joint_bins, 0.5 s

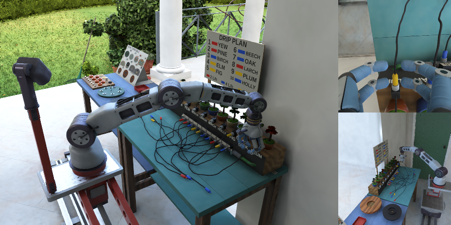R joints 122 60 43 0 76 -118, -128 -646 144, -1 0 -100, 100 -7 -1, 22, tips 19 -19 131, 18 19 130, -18 19 130, -18 -19 131. Torso joints 408. Base. Camera -831 299 915, 73 -50 -46, -56 -83 0

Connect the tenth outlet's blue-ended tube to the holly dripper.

130 94 192 118 97 189 45 128 128 128 128 128 128 128 128 128 128 128 128 128 128 128 128
